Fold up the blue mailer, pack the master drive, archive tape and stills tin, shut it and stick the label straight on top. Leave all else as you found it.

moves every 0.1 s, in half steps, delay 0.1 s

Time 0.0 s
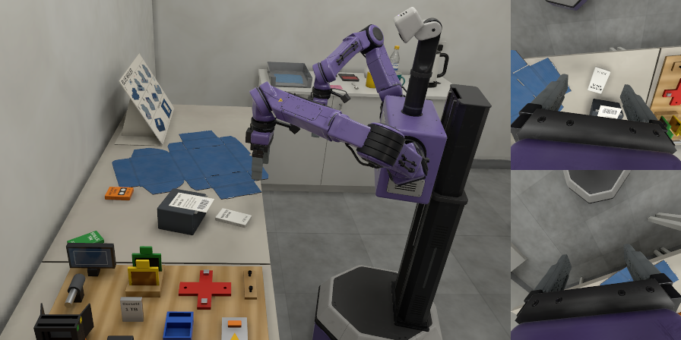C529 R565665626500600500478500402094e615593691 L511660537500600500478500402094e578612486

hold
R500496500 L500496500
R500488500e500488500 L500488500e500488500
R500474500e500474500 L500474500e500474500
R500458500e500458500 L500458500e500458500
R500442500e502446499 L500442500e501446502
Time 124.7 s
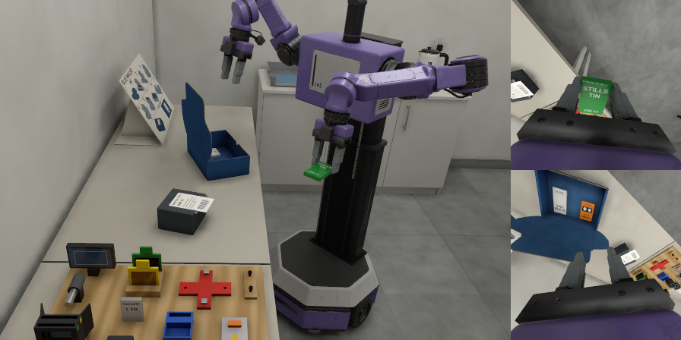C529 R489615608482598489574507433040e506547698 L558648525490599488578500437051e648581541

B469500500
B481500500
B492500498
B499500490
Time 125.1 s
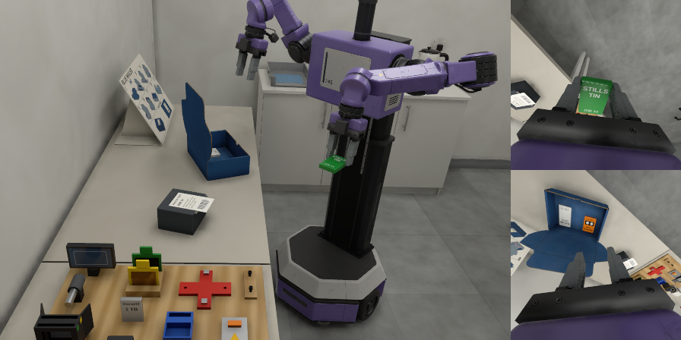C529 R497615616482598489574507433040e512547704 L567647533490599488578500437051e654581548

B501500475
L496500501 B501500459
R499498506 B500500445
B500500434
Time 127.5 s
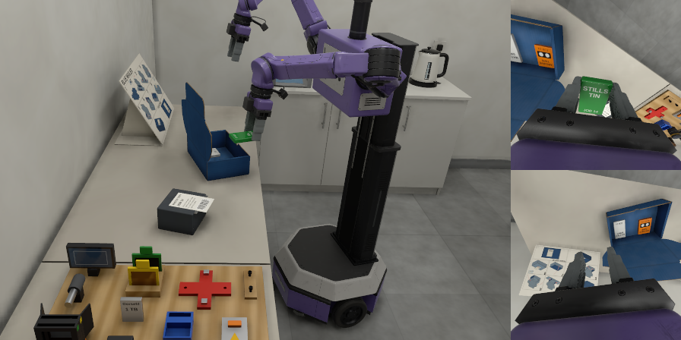C529 R484615675479598499534507406040e540547746 L502652579486599494539500408051e581578546

L454548631e398494567
L457548631e401498575
L457548631e403504581
L458550633501498502500e406510589
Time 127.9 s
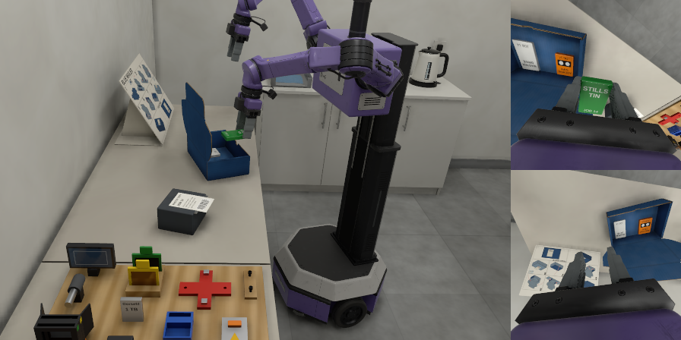C529 R484615675479598499534507406040e540547746 L496658596486599494539499408051e569578554

L458550633e411518593
L458550633e416524596
L460550629e422530599
L465544616e436530590
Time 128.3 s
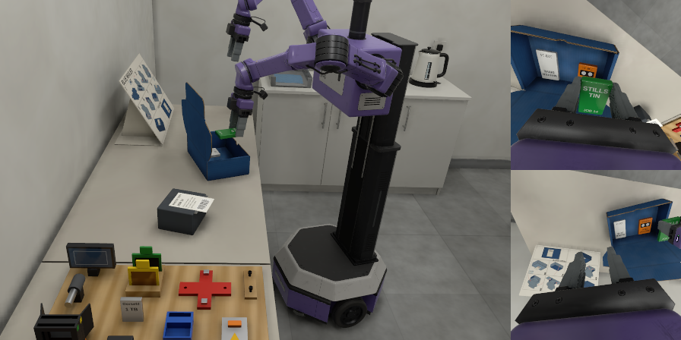C529 R484615676479598499534507406040e540547746 L489667618486599493540499408051e552581571

L471538595e449530578
L481540564e464530554
L488544535
L496538515
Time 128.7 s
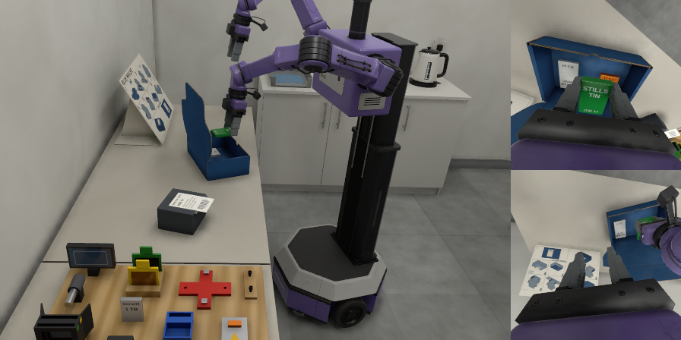C529 R484615676479598499534507406040e540547746 L485673632486599494540500408051e546585581

hold
hold
hold
hold
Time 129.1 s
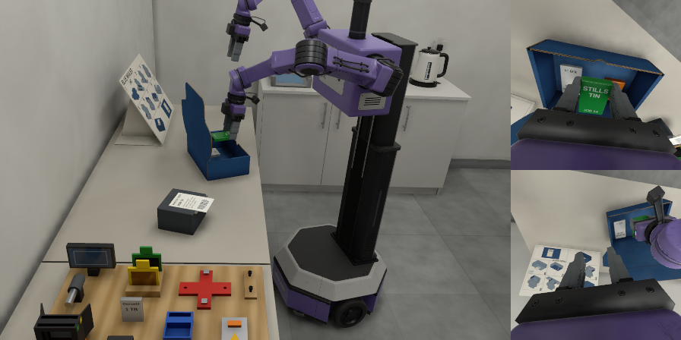C529 R484615675479598499534507406040e540547746 L485677633485599494540500408051e545587582

L500546500
L500590500e481550515
L500624500e476574519
L500624500e480576516
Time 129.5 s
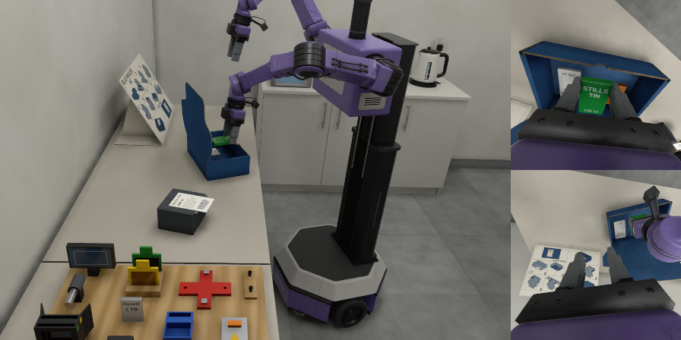C529 R484615676479598499534507406040e540547746 L485687634486599494540500408051e543592584

L500602500
L503574501
L503544501
hold
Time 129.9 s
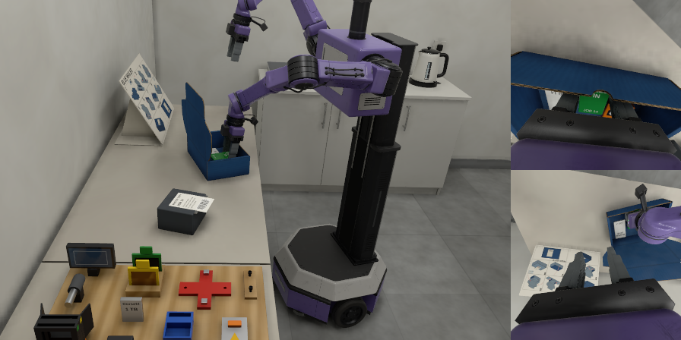C529 R484615676479598499534507406040e540547746 L484700634486599494540500408051e541600586

L500508500
hold
hold
hold
R481510496498484501524 L500500500500500500510
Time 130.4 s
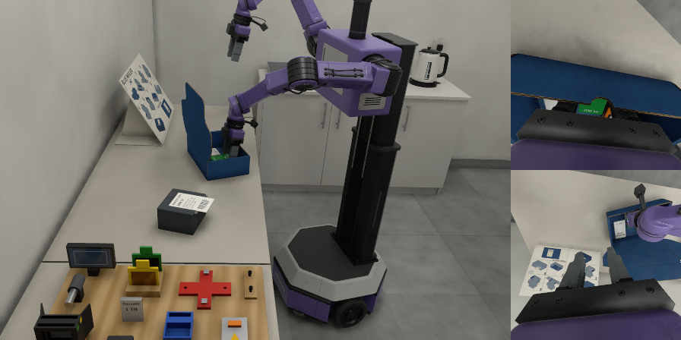C529 R484615676479598499534507406040e540547746 L484701634486599494540500408051e541601586

R460520491496468501500 L500492500500500500506
R446530488494454502500 L501454502
R440532487492450503500 L501412502e513444484
R443532488492448503500 L504386502e516432481
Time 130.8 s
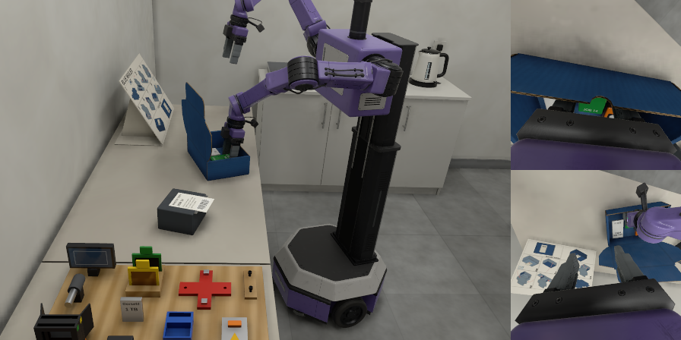C529 R480617675479598495545505411064e536550747 L485700633485599494540500408057e541600586

R446530488491446504500 L506382501e520434479
R448528487492446503500 L497394499e517446486
R448528487492446503500 L485404496e513460491
R449528489492446503500 L468398493e512462497
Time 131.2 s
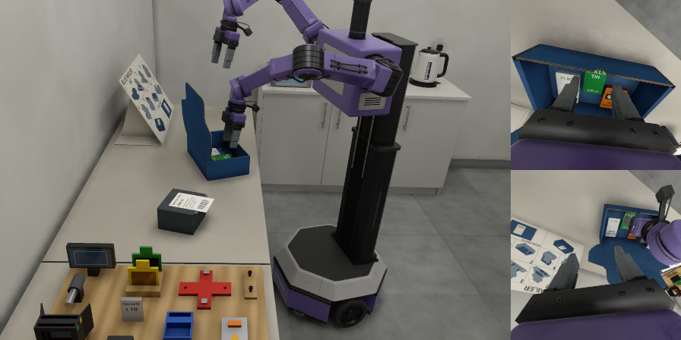C529 R472622673481597486568503426064e528558750 L485683634485599494540500408057e544590583

R450528488491446501500 L458382488e513460501
R453526488489446502500 L451366485e514458503
R454526490491446504500 L452356482e513456508
R454526490491448504500 L451354478501500497500e511460512
